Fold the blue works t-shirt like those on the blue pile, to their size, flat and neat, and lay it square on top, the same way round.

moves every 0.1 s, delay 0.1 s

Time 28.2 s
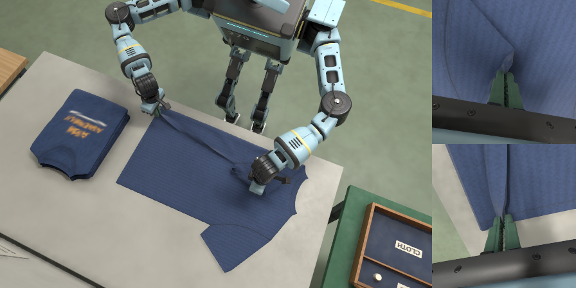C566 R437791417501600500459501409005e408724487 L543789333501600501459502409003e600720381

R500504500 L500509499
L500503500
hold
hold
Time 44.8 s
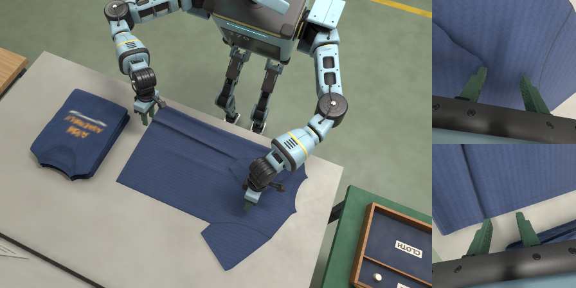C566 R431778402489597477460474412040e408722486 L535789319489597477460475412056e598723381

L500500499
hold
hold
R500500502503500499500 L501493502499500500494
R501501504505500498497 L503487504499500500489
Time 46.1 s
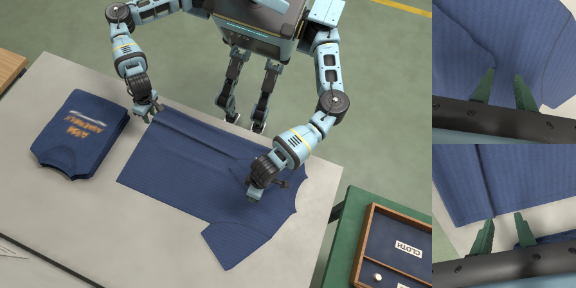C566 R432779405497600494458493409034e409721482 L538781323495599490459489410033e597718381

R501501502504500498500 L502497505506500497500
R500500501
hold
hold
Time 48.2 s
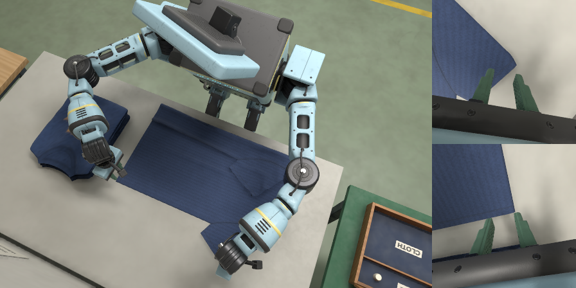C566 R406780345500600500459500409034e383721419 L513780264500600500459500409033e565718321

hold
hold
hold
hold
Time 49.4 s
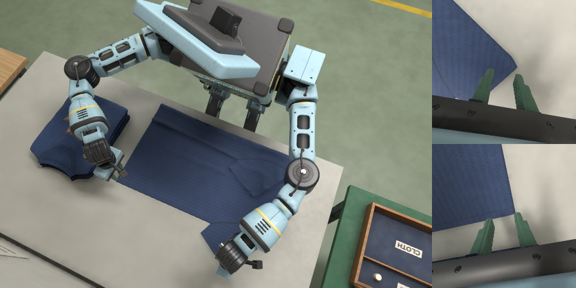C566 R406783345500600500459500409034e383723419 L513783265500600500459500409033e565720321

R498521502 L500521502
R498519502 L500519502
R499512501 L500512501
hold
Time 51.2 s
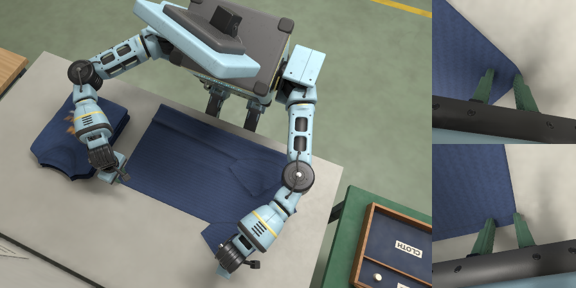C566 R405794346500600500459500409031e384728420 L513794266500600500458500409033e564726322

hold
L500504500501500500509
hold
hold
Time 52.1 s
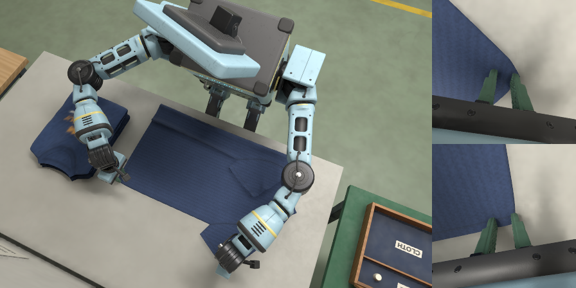C566 R405794346500600500459500409024e384728420 L513794266500600500458500409023e564726322

R501503504 L502504504
R501504503500500500493 L502504504501500499492
R502504504 L503504504
R502503504500500499497 L502504504500500500497
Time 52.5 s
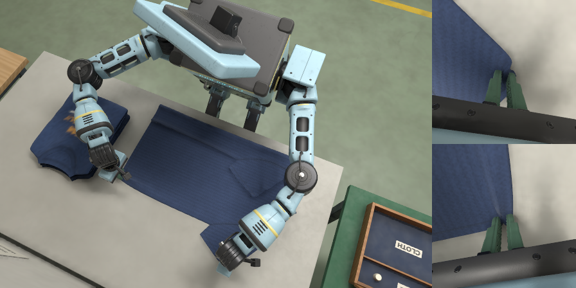C566 R406794348499600500459499409011e383728420 L514794267500600500458500409011e566726321

R502503505 L503504504500500500500
R501504504500501500495 L502504504501500500495
R501504503 L502504503
R501504502501500500500
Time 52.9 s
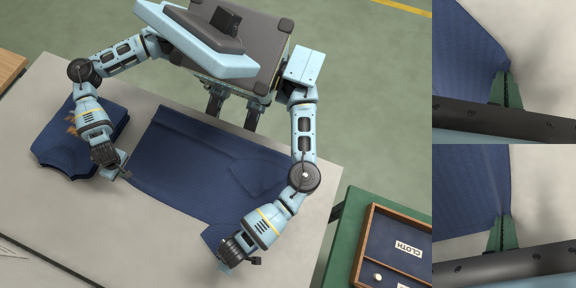C566 R406794349500600499458499409002e383728422 L514794269499600500458500409003e569725321

hold
R500503501 L501504501
hold
hold
R500504501
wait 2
R500500501 L501496501500500499500
R500496501 L502488501
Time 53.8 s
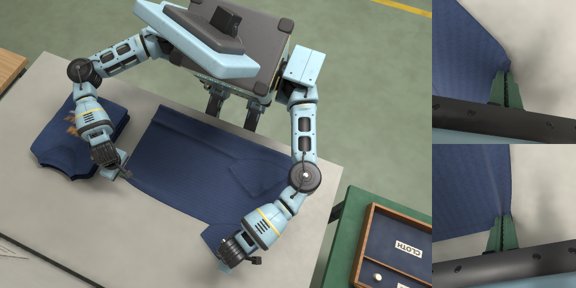C566 R407794349500600500458500409002e383728422 L514794269500600500458500409003e569725321

R500493501500500499500 L502482501500499499500
R500491501 L501479503
R500490502 L502478504
R501490503 L503477505
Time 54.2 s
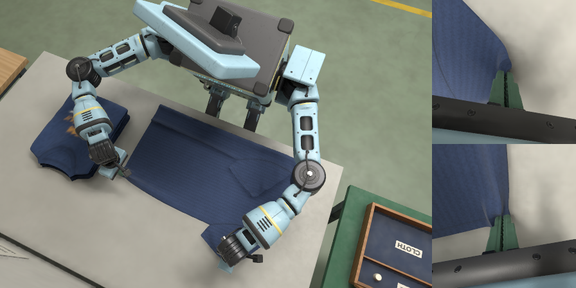C566 R407791350501600500458500409002e382727423 L515786270501600500459500409003e571722321

R502490503 L504476507
R502490504 L504475510
R501490505 L506474512
R502490506 L507475514
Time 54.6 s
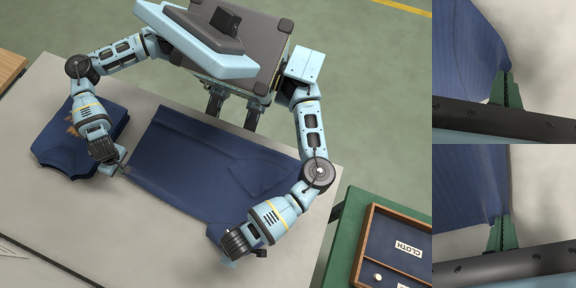C566 R407787351500600500458500409002e381725424 L517776273501600500459500409003e576717321

R503490507 L508476516
R503490508 L509477518
R503491509 L510478521
R503492509 L510479522
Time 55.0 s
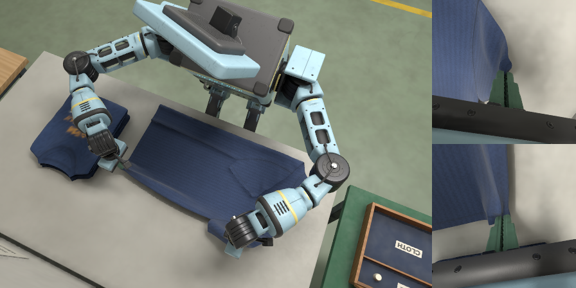C566 R408782354501600500458500409002e380724426 L520766281501600499459500409003e584712322

R504493509 L510482524
R504493510 L511484524
R504494510 L512487524e520492506
R505496510 L511489524e519492506
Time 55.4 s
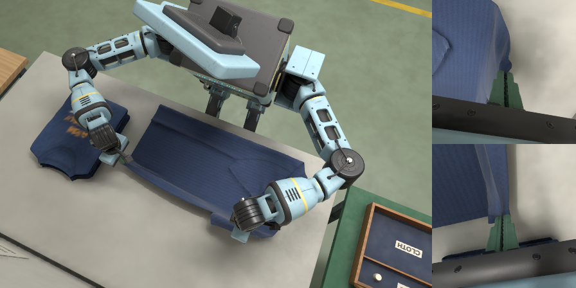C566 R410779358501600500458500409002e379723429 L525758291501600499459500409003e593708324

R505497510 L511492524
R504497509 L510494523
R503498509e498495506 L510495522
R503499508 L509496520
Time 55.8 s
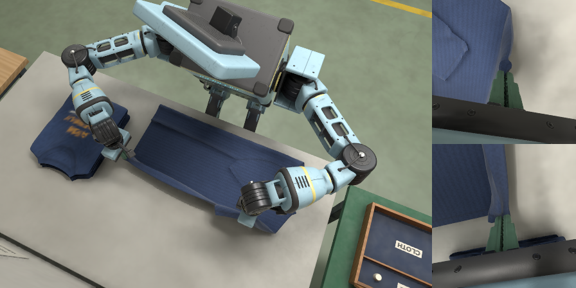C566 R412778362501600500458500409002e378722432 L530754301501600500459500409003e601706326

R503499507 L508498518
R503500506 L506499514
L503500508
R500500501 L501500503
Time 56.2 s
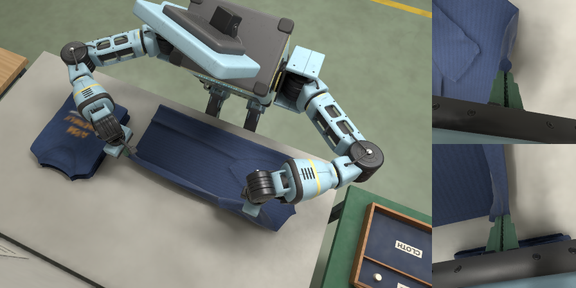C566 R414778365501600500458500409002e378721434 L533753308501600500459500409003e606706328

hold
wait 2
R500500499 L500500499 B499500500
R499500498 L499500498 B498500500
R498500497 L498500497 B496500500
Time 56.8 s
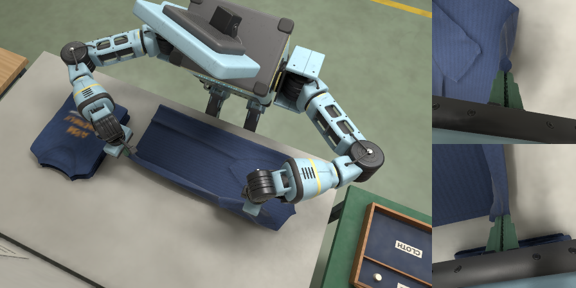C566 R413778365501600500458500409002e378721434 L533754308501600500459500409003e606706329

R498500495 L498500495 B495500500
R498500494 L498500494 B493500500
R497500493 L497500493 B492500500
R496500492 L496500492 B491500500
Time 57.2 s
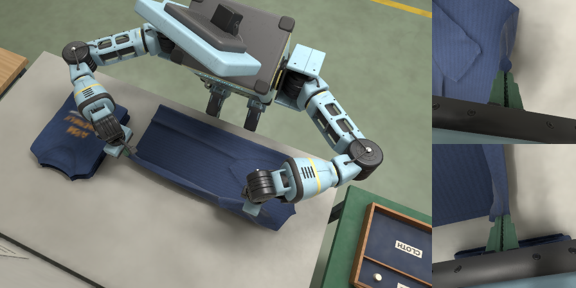C566 R414778365501600500458500409002e379721435 L533754308501600500459500409003e606706330

R496500490 L496500490 B489500500
R496500489 L496500489 B488500500
R495500489 L496500489 B487500500
R494500488 L495500488 B486500500
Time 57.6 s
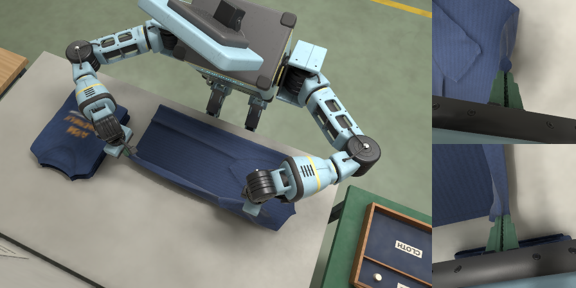C566 R414778365501600500458501409002e382721436 L533754308501600500459500409003e605706333

R494500486 L494500487 B485500500
R494500486 L494500486 B485500500
R494500486 L494500486 B484500500
R494500485 L494500486 B484500500
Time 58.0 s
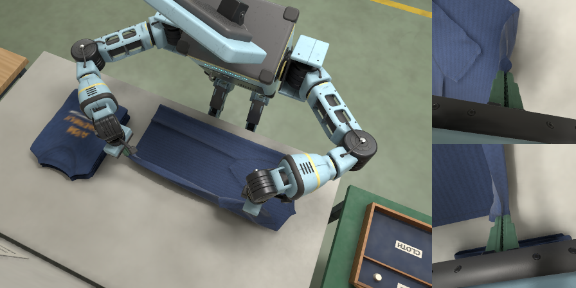C566 R414778365501600500458501409002e386722438 L533754308501600500459501409003e603706337

R494500485 L494499485e489497496 B483500500
R494500485 L493499485e488496497 B483500500
R494500485 L493500485 B483500500
R494500485 L494500486 B484500500
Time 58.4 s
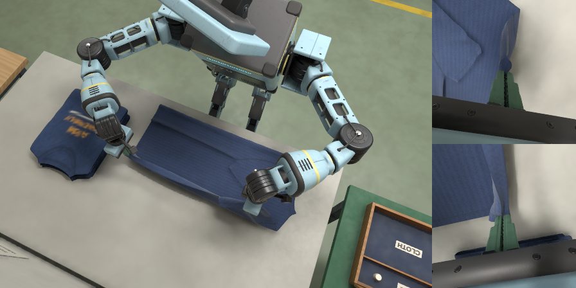C566 R414778366501600500458501409002e391722439 L533753309501600500459501409003e601705342

R493500485 L494501485 B484500500
R494500485500499500500 L494500486 B484500500
R494500486 L494500487 B484500500
R495500487e506496489 L495499487 B485500500
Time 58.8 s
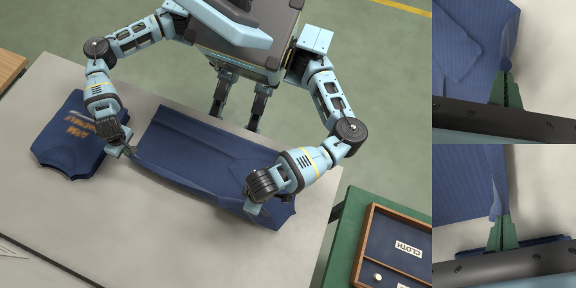C566 R414778365501600500459501409002e396722441 L534754309501600500459501409003e599705348

R495500488 L495500487 B486500499
R495500488 L495500488 B487500500
R495501489 L495500490 B489500500
R496500491 L496500491 B490500500
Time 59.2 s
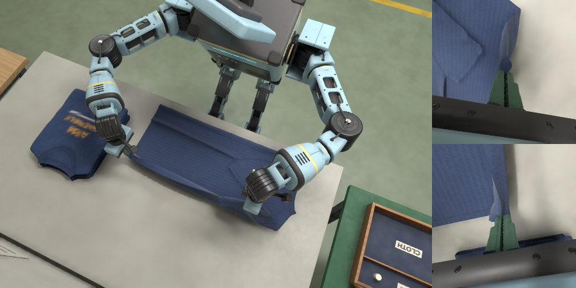C566 R414778366501600500459501409002e401721442 L534753309501600500459501409003e596706352

R497500492 L497501491 B491500500
R498500493 L497501493 B492500500
R498500494 L498500495 B494500500
R498501495 L498500496 B495500500
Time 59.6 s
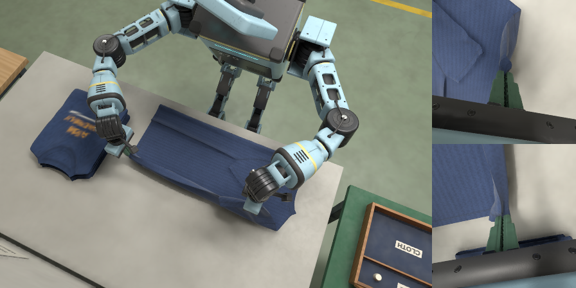C566 R414778366501600500459501409002e404721443 L534754309501600500459500409003e594706356

L499500497 B496500500
R499500499 L499500498
hold
hold
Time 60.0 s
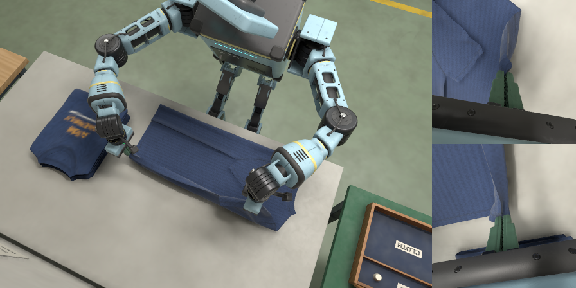C566 R414778366501600500459500409002e406721443 L534753309501600500459500409003e593706357

hold
R500500500
hold
hold
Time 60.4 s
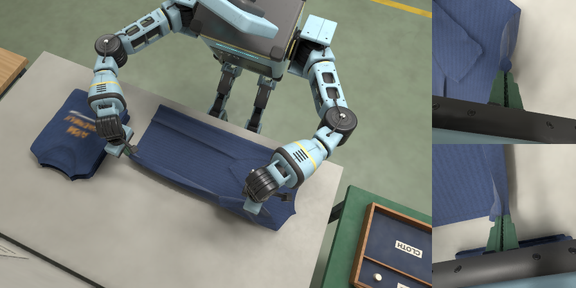C566 R414778366501600500459501409002e406721443 L534754309501600500459500409003e593706357

hold
R501500503 L502500506
R501500506500500501500 L505501513500500501500
R502500508 L507501517
R503500508 L508502519
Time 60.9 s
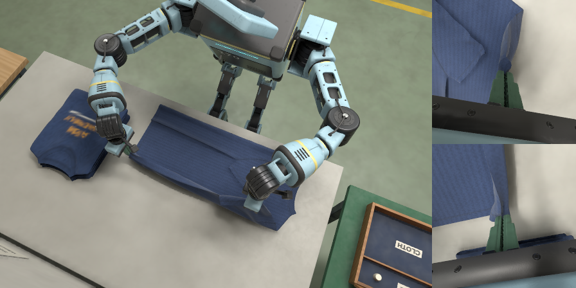C566 R414778367500600500459500409002e405721444 L535754312500600500459500409003e596706357

R504501508 L509503521
R504502509 L510505522
R504503510 L510507524
R504503510 L510509524
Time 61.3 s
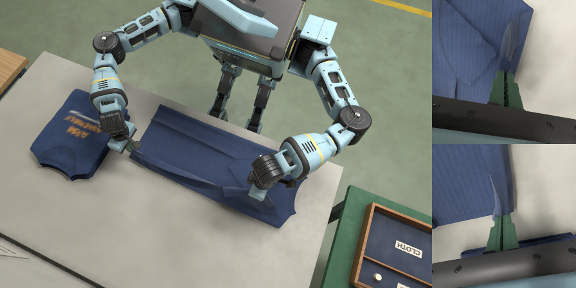C566 R416778371500600500459500409002e403722447 L539755321500600500459499409003e605707358

R505504510 L511511524
R505505510 L511513524
R504506509 L510515524
R504506509 L509517523
